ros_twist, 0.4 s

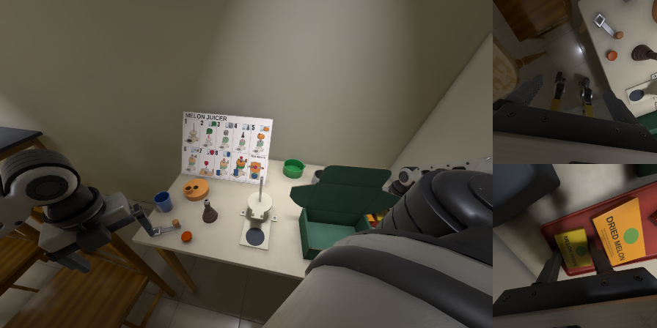R 76 -694 23, -1 -11 -99, 84 54 -7, 51. L 399 63 216, 0 0 -100, 0 -100 0, 110. Base. Head -38 40. Camera 107 -52 579, 60 -47 -64, -61 -79 0

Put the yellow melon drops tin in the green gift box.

right_twist: {linear: {x: 0.000, y: 0.000, z: 0.010}, angular: {x: 0.00, y: 0.00, z: 0.00}}
right_gripper: {position: 0.045}
left_twist: {linear: {x: 0.000, y: 0.000, z: 0.000}, angular: {x: 0.00, y: 0.00, z: 0.00}}
left_gripper: {position: 0.110}
cmd_vel: {linear: {x: 0.000, y: 0.000}, angular: {z: 0.000}}
head: {pan: 0.00, tilt: 0.00}
